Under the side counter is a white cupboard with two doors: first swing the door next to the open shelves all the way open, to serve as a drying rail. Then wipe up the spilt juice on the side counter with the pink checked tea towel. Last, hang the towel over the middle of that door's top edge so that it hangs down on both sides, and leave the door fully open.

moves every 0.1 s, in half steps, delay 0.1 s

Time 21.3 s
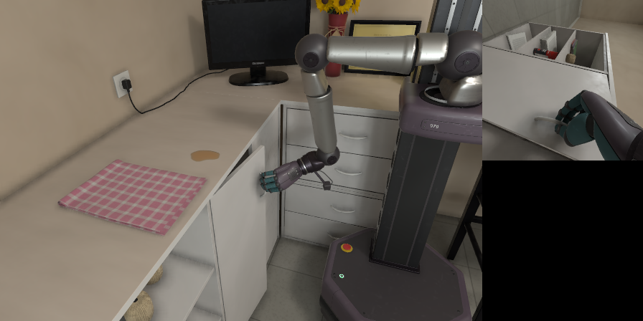C532 R515674480428550549444500417000t515537624i522553625m505551624r488551621l473552609e547559475

R591500400500542500500e495540480
R586498391498542499500t506538478m500494496r500497499e496552470
R577498384498542499500m500497499r500499500l501497499e497562464
R568498380498542499500t505536480l501496499e499570456
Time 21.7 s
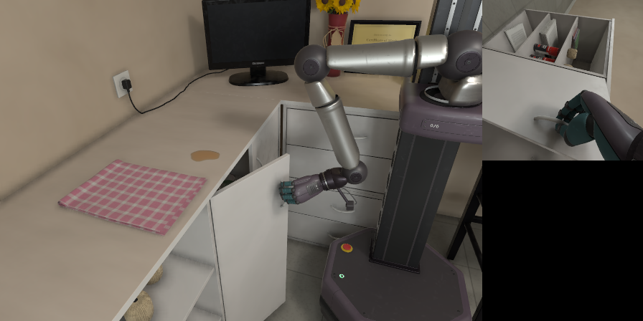C532 R532674461444549566424500435000t516539623i522552624m505548622r488548620l473553609e545568469

R557498374498542499500m500498499e502576453
R547498372498542499500r500501501e504576445
R537498369498542499500e509578436
R526498366498542501500e511572422
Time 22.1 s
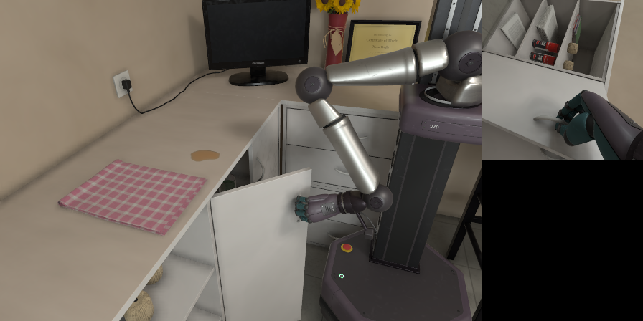C532 R540674443459549577412500453000t516540623i522552624m505548623r489548619l473552609e546578463

R516498365498542501500i497479489l501495498e508550392
R505498365498542499500e507522365
R495498366498540499500e509492345
R485498365498540499500e517478339
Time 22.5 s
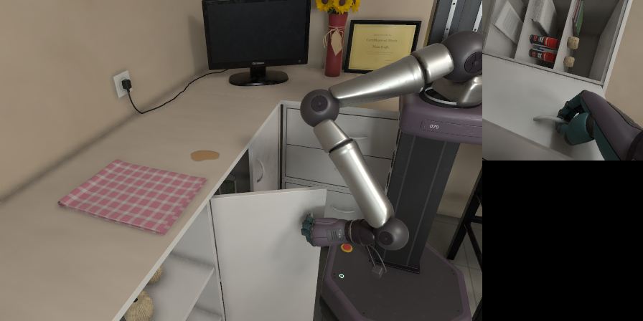C532 R543674421479549585403501476000t516541622i522553625m505548623r489548619l472551609e547587446

R476498367498540501500t505533481i497478488r499502502l503496499e529472340
R465498370498542501500m500495497r499503502e539470347
R459498377496540501500e551476356
R455498392496536501500t505534480i497475487m500493496l502495498e557486374
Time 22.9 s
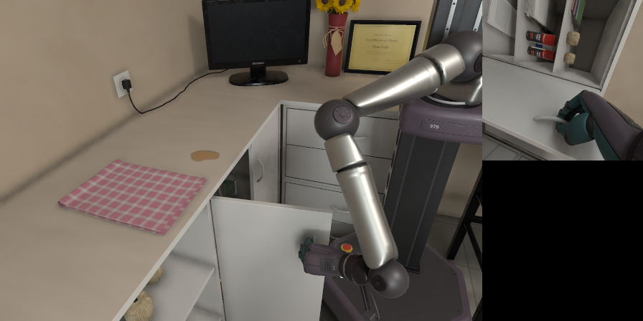C532 R538674399501548588400500500000t516542622i522553625m505548622r488548619l473551610e551584418

R458498410496530501500e558504402
R468498433498522501500
R477498454498514501500t504533482i497473486l503495498
R484498467498510501500
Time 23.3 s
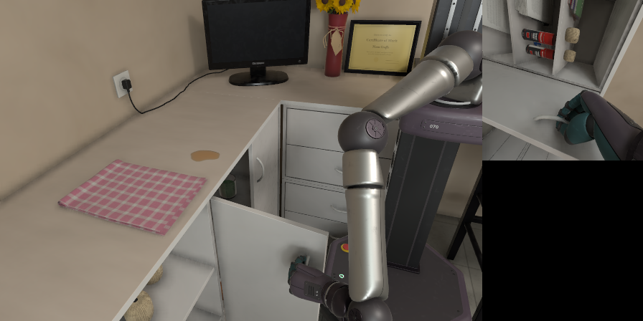C532 R531674384516549586402501518000t516543622i521555626m504547622r488548619l472551610e560583400

R488498474497508503500t504532482i497471485m501493496
R495498482
hold
R499498489499498502500t505534479i498475487m502494497r501497499l501497499
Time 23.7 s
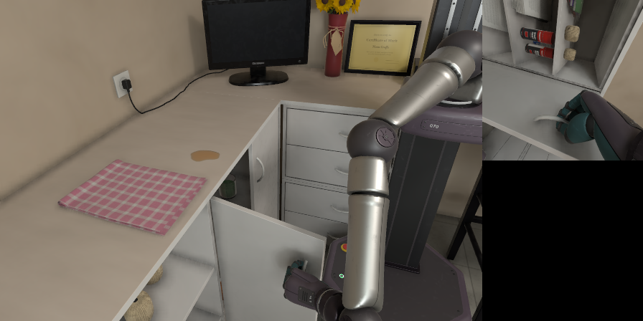C532 R529674382520550584403501523000t515543623i521555626m502547623r488550621l472552610e564587396

hold
hold
R499496489t504525487i499481492m502495497r500498499l502497499
R499494489t501507497i500494498m500498499r500499500l501499500
